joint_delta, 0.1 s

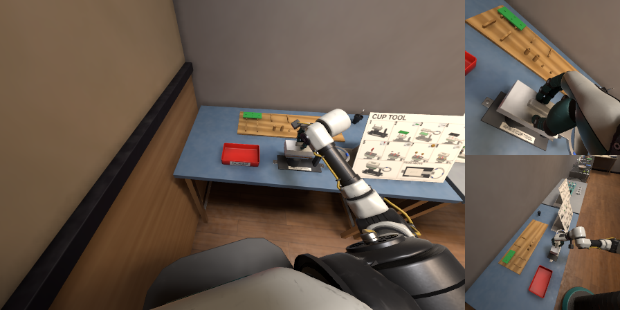R joints 8 46 110 28 -81 34, 465 -448 149, -1 0 -100, 93 -36 -1, 28, tips 15 25 124, 24 68 125, 6 69 125, -10 40 66, -21 39 60. Torso joints 444. Base. Head -15 50. Camera 66 -26 663, 62 -16 -77, -26 -97 0

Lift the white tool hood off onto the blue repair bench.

R500499500499500500498t501502500i500498500m500498500r500500500l500500500 B500500500
